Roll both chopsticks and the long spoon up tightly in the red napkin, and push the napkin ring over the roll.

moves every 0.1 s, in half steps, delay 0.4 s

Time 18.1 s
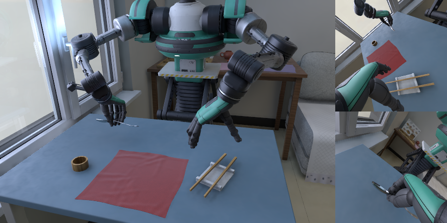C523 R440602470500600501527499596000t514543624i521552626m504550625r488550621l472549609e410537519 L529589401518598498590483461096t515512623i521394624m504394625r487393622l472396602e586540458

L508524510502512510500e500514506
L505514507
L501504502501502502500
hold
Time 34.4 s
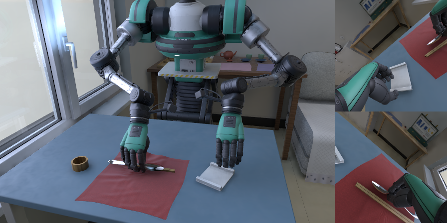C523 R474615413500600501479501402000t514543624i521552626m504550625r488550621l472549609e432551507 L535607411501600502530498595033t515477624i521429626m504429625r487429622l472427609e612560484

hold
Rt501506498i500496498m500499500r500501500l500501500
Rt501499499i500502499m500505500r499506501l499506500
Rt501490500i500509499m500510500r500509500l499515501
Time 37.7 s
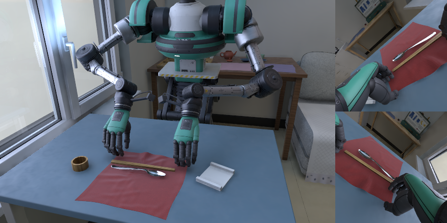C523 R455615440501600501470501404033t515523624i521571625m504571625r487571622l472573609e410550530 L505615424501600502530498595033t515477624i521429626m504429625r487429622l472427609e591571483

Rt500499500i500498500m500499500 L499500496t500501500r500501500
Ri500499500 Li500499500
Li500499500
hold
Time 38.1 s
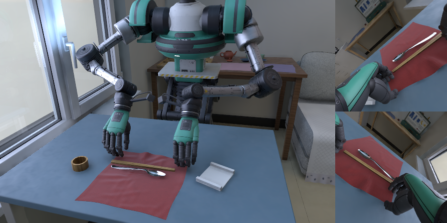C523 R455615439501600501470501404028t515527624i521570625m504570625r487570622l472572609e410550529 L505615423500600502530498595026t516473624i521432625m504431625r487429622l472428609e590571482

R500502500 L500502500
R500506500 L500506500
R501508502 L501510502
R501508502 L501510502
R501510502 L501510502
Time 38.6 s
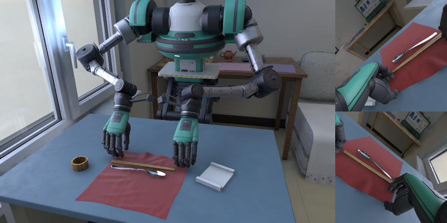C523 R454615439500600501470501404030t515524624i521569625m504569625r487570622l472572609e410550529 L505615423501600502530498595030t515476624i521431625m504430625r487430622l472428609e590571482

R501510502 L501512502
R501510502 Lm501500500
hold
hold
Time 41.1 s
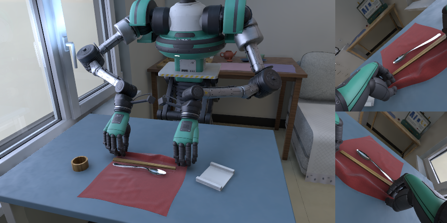C523 R455616439500600501470501405005t515535625i521555625m504555625r487555622l472557609e411550529 L505616423499600500530501595007t515466624i521444626m504445625r487445622l472442609e590572483

Rt500508497m500499499 Lt500494500
Rt501517494i499491497m500497498 Lt500493498m500501499
Rt502525490i498486495m501494497 Lt501484495i499509497m501504498
Rt502526489i498486494m501493497 Lt502477490i498514494m501507496
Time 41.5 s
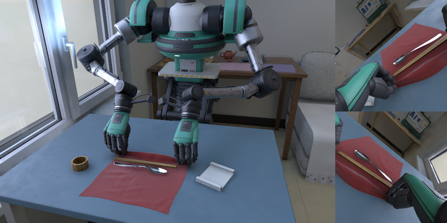C523 R455616439500600501470501404000t515538625i521551626m504550626r487548622l472551609e411550529 L505616423499600500530500595000t515463625i521449626m504451625r487452622l472448609e590572483

Lt502476490i498515494
Rm500494497
Ri502485494
hold
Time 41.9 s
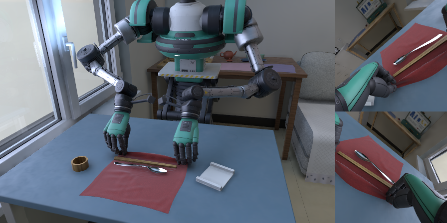C523 R455616439500600501470501404000t515539625i520551626m504549625r487547622l473549609e411550529 L505616423500600500530500595000t515462625i521449626m504452625r487453622l472451609e590572483

R498508501
hold
Rt503524490i495488495
R498504501 L502506499
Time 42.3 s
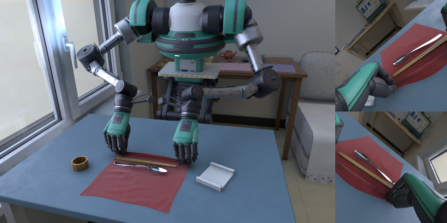C523 R455616439500600501470501405000t515540625i521551626m504549625r487547622l473548609e411550529 L505616423499600500530500595000t514462625i517449625m504452625r487453622l472451609e590572483

R497496499 L501498497
R497486497 L501488497
R499478496 L500478496
R499470496 L500470496
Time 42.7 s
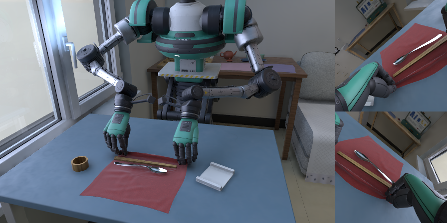C523 R455616439500600501470501404000t514541625i522549625m504550625r487547622l473548609e411550529 L505616423500600501530500595000t515463625i517449625m504452625r487453622l472451609e590572483

R496464495 L500464496
R496472495 L500472496
R499486498 L501488497
hold
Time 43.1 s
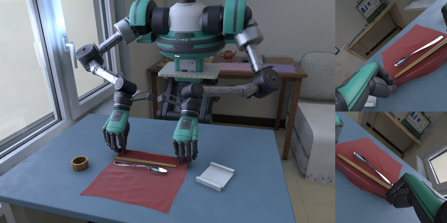C523 R454612438500600502470502405000t513541625i521550625m504550625r487547622l473548609e410549529 L505612422500600501530499595000t515463625i517449625m504452625r487453622l472451609e590571482

R498500501
L500500500
hold
hold
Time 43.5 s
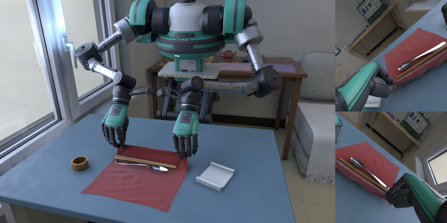C523 R454608437500600502470502405000t513541625i521550625m504550625r487547622l473548609e410548528 L504608422500600501530499595000t515463625i517449625m504452625r487453622l472451609e589570481

hold
hold
R499490492 L499488496
R497482480 L495480491
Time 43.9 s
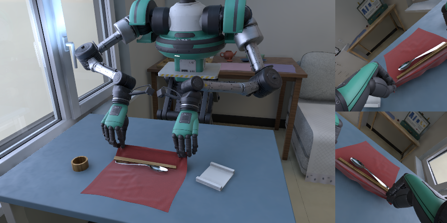C523 R454608437500600502470502405000t513541625i521550625m504550625r487547622l473548609e410548528 L504608422500600501530499595000t515463625i517449625m504452625r487453622l472451609e589570481

R491490465 L490492474
R486510456 L486510458
R486524458 L486522456
R488530464 L488530464
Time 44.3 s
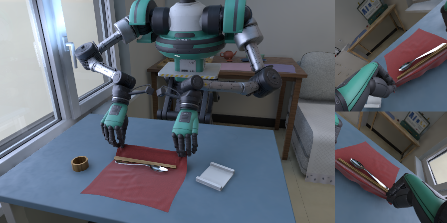C523 R454606435500600502470502405000t513541625i521550625m504550625r487547622l473548609e410547527 L504606421500600501530500595000t515463625i517449625m504452625r487453622l472451609e589570480

R493532475e515504484 L493532475
R496528484 L496530484
R497516493 L497518493
hold
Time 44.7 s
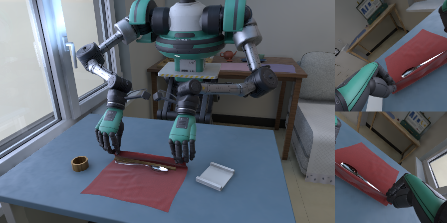C523 R451611427500600502470502405000t513541625i521550625m504550625r487547622l473548609e414549522 L501610412500600501530499595000t515463625i517449625m504452625r487453622l472451609e583569477

hold
hold
hold
hold
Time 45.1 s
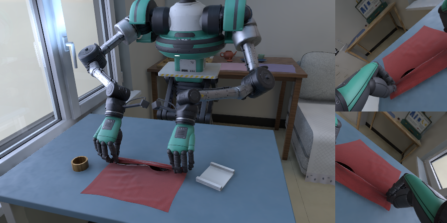C523 R450615424500600502470502405000t513541625i521550625m504550625r487547622l473548609e416549521 L500615410500600501530499595000t515463625i517449625m504452625r487453622l472451609e581569478

Rt504521491i499489495m501495497r500501500l499502500 Lt503478491i503513495m500505497r500498500l500499500
Rt503509496i500500499m500502499r500507500l499507501 Lt502489496i503504498m500497499r500492500l499494500
Rt502495499i500509500m500510500r500511500l499513501 Lt500502499i502492500m500487500r500487500l499487501
Rt501489500i499516501m500512500r500513500l500515500 Lt498507499i500486501m500487500r500485500l500485501
Rt502487501i499512499m501511500r500511500 Lt499508500i500488499m500487501r500491500l501490500
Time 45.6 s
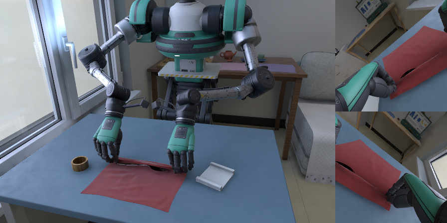C523 R450615424500600502470502405000t513541625i521550625m504550625r487547622l473549609e416549521 L500614410500600501530500595000t515463625i517449625m504452625r487453622l472451609e581569478

Rt500491501i500507500m500506500 Li501491499r500495500l501494499
Ri500500499m500502500 Lt500502500i500498499
Ri500499500
R501488497 L499488498
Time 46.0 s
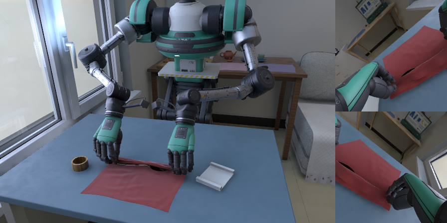C523 R450615425500600502470502405010t515535624i521561626m504560625r487559622l472562610e416549521 L500614410500600501530499595009t515466624i520441626m504442624r487439622l472438610e581569478

R500468494 L498468494
R494460483t500499500i500501500m500501500r500501500l500501500 L496460482t500501500i500499500m500499500r500499500l500499500
R488470468 L492468467
R483482449t500498500i500503500m500503500r500503500l500503500 L485482450t500503500i500497500m500497500r500497500l500497500
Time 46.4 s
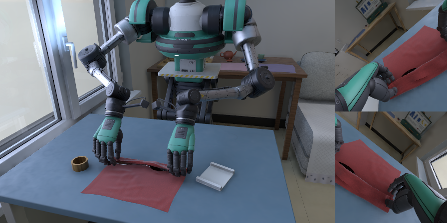C523 R450614424500600502470502405019t515530624i521564625m504564625r487564622l472565609e415549521 L500614410500600501530499595017t515469624i521437625m504437625r487437622l473434609e581569477

R479494433m500502500 L479494433
R476502424t500497500i500504500m500504500r500504500l500504500 L477500423t500504500i500496500m500496500r500496500l500496500e447466467
R475502422 L479502420t500503500e442460466
R477504432t500497500i500503500m500503500r500503500l500503500 L480506430t500503500i500497500m500497500r500497500l500497500
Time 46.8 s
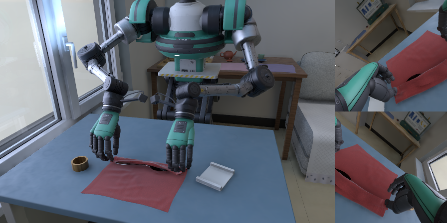C523 R448607419500600502470502405021t515529624i521564625m504565625r487565622l472566609e417547516 L499607404500600500530500595019t515470624i521436625m504436625r487436622l472433609e577565473

R483512449 L483514449t500502500
R487524466 L486524469
R492536484 L490534485
R496532495 L494532496
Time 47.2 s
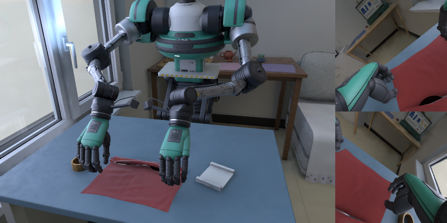C523 R443608403501600503470503405027t515526624i521568625m504569625r487569622l472570609e427545506 L494608388500600501530499595027t515474624i521432625m504432625r487432622l472429609e564557467

R497516499
L500502500
R503500501498500501500
R503500501
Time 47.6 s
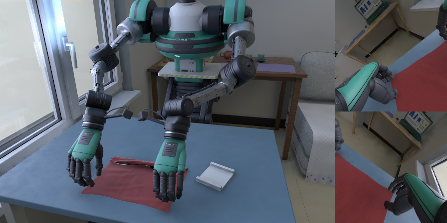C523 R441614397501600503471503404030t515525624i521570625m504570625r487570622l472572609e434546502 L492614382500600501530499595029t515475624i521431625m504431625r487430622l472428609e557555466

hold
R498500501 L500502500
R500504500 L501506502
R500508500 L501508502
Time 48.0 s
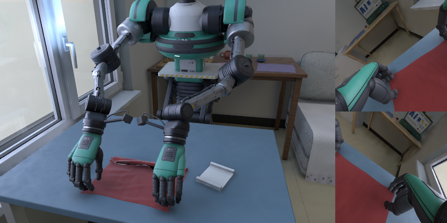C523 R441615397500600502471502404030t515525624i521570625m504570625r487570622l472572609e435546502 L491615382500600500530500595030t515475624i521431625m504431625r487430622l472428609e557555467

R500510500 L500508500
R500508500 L500508500
R501510502 L500510500
Li501499501
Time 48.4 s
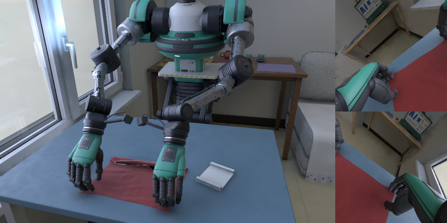C523 R441616397500600502470502404030t515525624i521570625m504570625r487570622l472572609e435547502 L491616382500600500530500595030t515475624i521431625m504431625r487430622l472428609e557555467

R500510500
Lm500499501
L501512502
Rt501500500i500500501 Lt501500501
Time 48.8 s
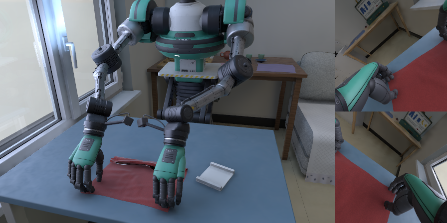C523 R441616397500600501470501404030t515525624i521569625m504569625r487570622l472572609e436547501 L491616382500600500530500595029t515475624i521431625m504431625r487430622l472428609e556555467

Li500498501
Rt501505500i500496500m500496500r500494500l500495500 Lt500496500i500504500m500505500r500506500l500505500
R501512502t500505500i500495500 L500512500t500494500i500505500
Ri500494500m500496500r500494500l501495500 Li500506500m500505500r500506500l500505500
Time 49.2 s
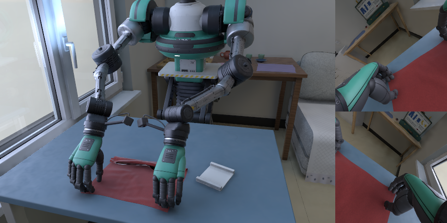C523 R441617397500600501470501404030t514524624i521569625m504569625r487570622l472572609e436547501 L491616382500600499530501595029t515476624i521432625m504431625r487430622l472428609e556555467

Rt500504500i500495500m500496500r500494500l501494500 Lt501494500i500505500m500505500r500506500l500505500
Rt500504500i500495500m500496500r500494500l500494500 Lt501493500i500506500m500505500r500506500l500505500
R498512501t500504500i500494500m500496500r500494500l500495500 L502510499t501493500i500506500m500505500r500506500l500505500
Rt500505500m500496500r500494500l500495500 Lt501492499i500506500m500505500r500506500l500505500
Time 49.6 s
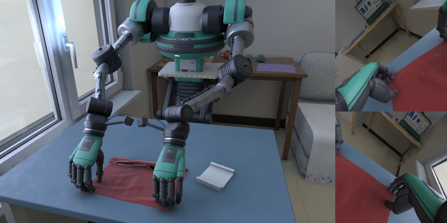C523 R441616397500600501471501404022t515528624i521565625m504565625r487564622l472567609e436547501 L491616382500600500530500595023t514473625i521436626m504436625r487436622l472433609e556555467

Rt500505500i500494500m500496500r500494500l500494500 L502512499t501491499i500506500m500505500r500506500l500505500
Rt500505500i500494500m500496500r500494500 Lt500492499i500506500m500505500r500506499l500505500
Rt500506500i500494500m500496500r500494499l500494500 Lt500494500i500506500m500505500r500506499l500505500
Rt500506500i500494500m500496501r500494499l500494500 Lt500495500i500506499m500505500r500506500l500505500
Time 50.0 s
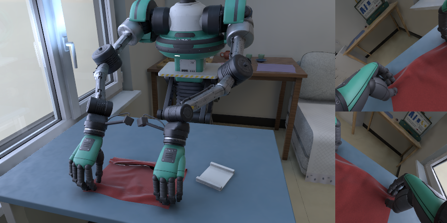C523 R441616397500600501471501404013t515532625i521559626m504561625r487557622l472560609e436547501 L491616382500600500530500595012t515469625i521442626m504441625r487443622l472439609e556555467

Rt500506499i500494499m500496500r500495500l500494500 Lt500495500i500506498m500505500l500505500
Rt500507499i500494498m500495500 Lt500493499m500506499l501505500
R496510501t500507500m500495500 L502514499t500494498m500501499l501505500
Rt500502500m500495500 Lt501486495i499510497m500503498
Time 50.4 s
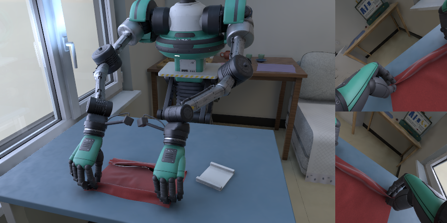C523 R441616397500600501470501404003t515536625i521553626m504556625r487550621l472553610e436547501 L491616382499600500530500595000t515462625i521448626m504447626r487450622l472445609e556555467

R496512500i500499500m500494500 Lt503478491i498514495m501505497
Rt501511496i499494498m500497498 L502512499t503475490i498515494
Rt502520492i499490496m501497497 Li498515494
Rt503528489i499486494m501496496
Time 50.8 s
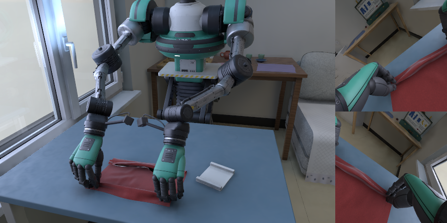C523 R441616397500600501471501404000t515539626i521552626m504551626r487547622l472549609e436547501 L491616382500600500530500595000t515461625i522448626m504450625r487453622l473451609e556555467

hold
hold
R498510501t502524490i496487495
hold
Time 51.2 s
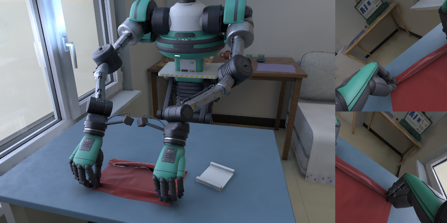C523 R441616397500600501471502404000t515540625i522551626m504550625r487547622l472549609e436547501 L491616382500600500530500595000t515460625i522448626m504450625r487453622l473451609e556555467

hold
Rt502524490 Lm500506497
hold
R497506499 L502508499
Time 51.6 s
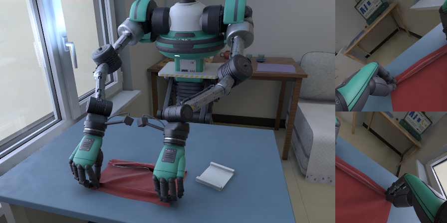C523 R441616397500600501471501404000t515541625i523551626m504550625r487547622l472549609e436547501 L491616382500600500530500595000t515460625i522448626m504450625r487453622l473451609e556555467

R498498501 L503500501
R499486503 L501488504
R501474508 L504474509
R506466515 L504466516
R507464519 L503464520
R506472515 L504472516
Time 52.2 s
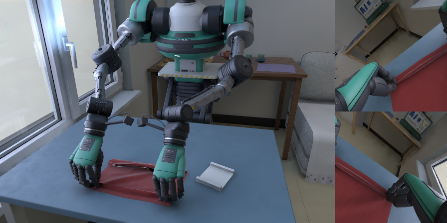C523 R441616397500600502470502404000t515541625i522551626m504551625r487547622l472549609e434547502 L491616382500600501530499595000t515460625i522448626m504451625r487453622l473451609e557555467

R503486507 L501486508
L501498502
hold
hold
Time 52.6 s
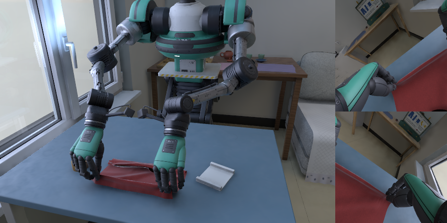C523 R442609400500600501470501404000t515541625i522551626m504551625r487547622l472549609e429546505 L492608385500600500530500595000t515460625i522448626m504451625r487453622l473451609e562557467

hold
hold
hold
R509472518 L504472518
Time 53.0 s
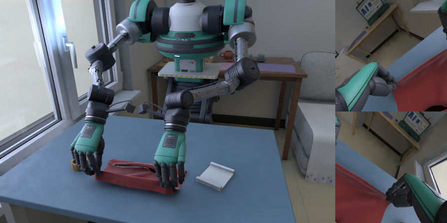C523 R442608401500600502470502405000t515541625i522551626m504551625r487547622l472549609e428546505 L492608386500600500530500595000t515460625i522448626m504451625r487453622l473451609e563557467

R517446539 L510446539
R518442553 L516444554
R521454562e454488537 L519456561
R522472571502500499500 L522472569
R524488576 L524488574
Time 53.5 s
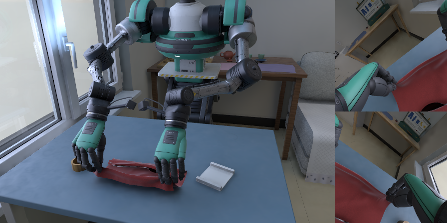C523 R444603404500600501470501405000t515541625i522551626m504551625r487547622l472549609e424545508 L493602390500600500530500595000t515460625i522448626m504451625r487453622l473451609e567559467

R525506578 L524504576e550522524
R523518577 L523518573e546520525
R519530568 L520530565e538520528
R517538556 L517540556
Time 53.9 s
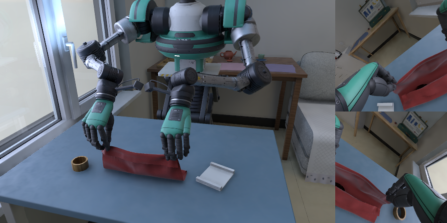C523 R449596418500600501470501405000t515541625i522551626m504551625r487547622l472549609e415544517 L498596404500600500530500595000t515460625i522448626m504451625r487453622l473451609e577564472

R515546546 L513546546
R512550538 L512548538
R511546530 L509544529
R509540524 L507538523
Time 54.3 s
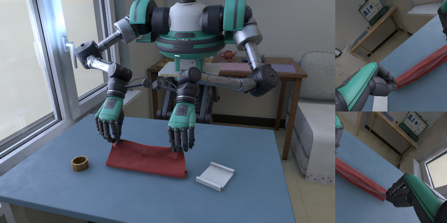C523 R453601433500600501470501405000t515541625i522551626m504551625r487547622l472549609e410547526 L502602418500600500530500595000t515460625i522448626m504451625r487453622l473451609e586568478

R504534518 L506534517
R502528512 L505528513
R501516508 L502516506
L501506502
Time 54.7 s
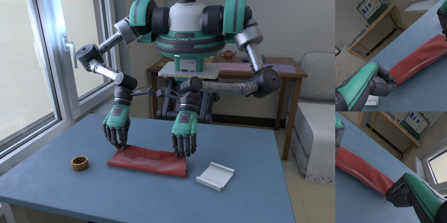C523 R456611440500600501470501405000t515541625i522551626m504551625r487547622l472549609e410550530 L504611425500600500530500595000t515460625i522448626m504451625r487453622l473451609e590571483

hold
hold
Lm501505497
Rt502515494i498493497m500499499r500504500l500504500 Lt502484493i498509496m500500498r500496500l499495501
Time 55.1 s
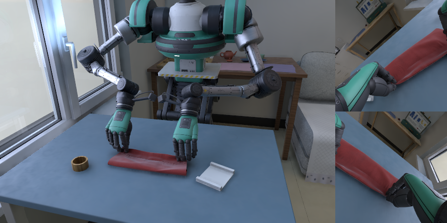C523 R456615442500600502470502405000t515541625i522551626m504551625r487547622l472549609e411552531 L505615427500600501530499595000t515460625i522448626m504451625r487453622l473451609e591572485

Rt501500498i499505499m500507500r500511501l499510501 Lt501499498i499494500m500491500r500489500l499491501
Rt500489499i499513500m500513500r500514500l500513500 Lt500510499i499488499m500486500r500485501l499484501
Rt501487499i500515500m500514500r501510500l500515500 Lt501513500i499485500m500486501r501490500l500485500
Rt501487500i500513499r501508499l501509499 Li500490500r500491500l500491499
Rt500494501i500504500m500503501r500506500 Lt500505501i500497500m500497501r500495499l501496499
Rt500499501l501502500 Lt500501500
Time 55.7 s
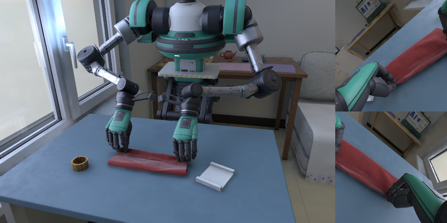C523 R456615442500600502470502405001t514540624i521555626m504557625r487556622l471558610e411552531 L505615427500600501530499595001t515460623i521444626m504443625r487444622l472443610e591572485

R500496500m500499500 L500496500
R501478502e492486496 L501476502
R500458500t500498500i500502500m500502500r500502500l500502500 L501458502t500502500i500498500m500498500r500498500l500497500
R500460494t500497500i500503500m500504500r500504500l500503500 L498460494t500503500i500497500m500497499r500496500l500496500
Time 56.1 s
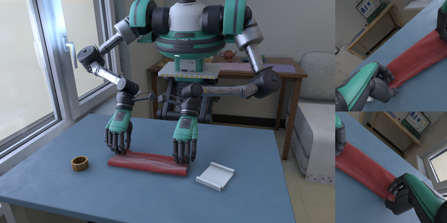C523 R456615442500600502470502405023t515528624i521566626m504565626r488565622l472567609e411552531 L505615427500600501530499595022t515472625i521435626m504435626r487435622l472433609e591572485

R496472484499500498500t500498500i500502500m500502500r500502500l500502500 L492472486501500504500t500502500i500498500m500498499r500498500l500498500
R494484472499500496500t500494500i500506500m500506500r500506500l500506500 L487484477502500506500t500507500i500494500m500493500r500493500l500494500
R492492467499500496500t500498500i500501500m500501500r500501500l500502500 L484492470500500506500t500502500i500498500m500498500r500498500l500498500
R491496465499500496500t500493500i500506500m500506500r500506500l500506500 L484494468500500506500t500507500i500493500m500493500r500493500l500493500
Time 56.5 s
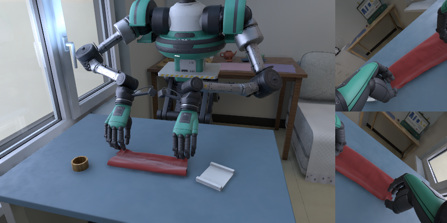C523 R456609441500600501470501405024t515527625i521567626m504566625r487567622l473569609e409549531 L505608426500600500530500595024t515473624i521434626m504434626r487433621l473431609e591571483

R489498466t500499500i500501500m500501500r500501500l500501500 L485496467501500508500t500502500i500498500m500499500r500499500l500498500
R489500466499500496500t500494500i500507500m500507500r500507500l500506500 L486500469503500507500t500507500i500493500m500493500r500493500l500493500e488492485
R490504467t500499500i500501500m500501500r500501500l500501500 L487504471502500506500t500502500i500499500m500499500r500499500l500499500
R493514475t500494500i500506500m500506500r500506499l500506500 L489512476500500504500t500507500i500494500m500493500r500494500l500494500
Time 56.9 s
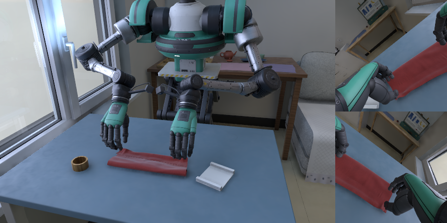C523 R454606434503600501470502405032t515523625i521570626m504570625r487571622l473573610e410548528 L501606420495600501530500595033t515477624i521429626m504429625r487428622l473427609e587570481

R496524484497500499500t500490500i500509500m500510500r500510499l500510500 L492524486500500504500t500510500i500490500m500490500r500490500l501493500
R498538494t501489500i500510500m500511500r500511500l500511500 L498536494
R500542500m500507500 L500542500
R501528502 L501528502l499497500
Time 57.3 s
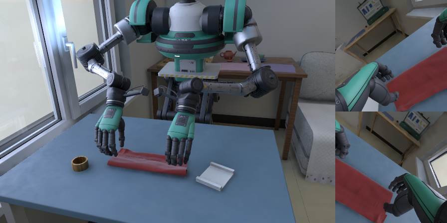C523 R452608428505600500470502405041t514519625i521575626m504575625r487575622l472578610e413549524 L498607414491600503530500595043t515482624i521424626m504424625r487424622l472422610e584569478

R500510500 L500510500
Re499492496 L500500500
hold
hold
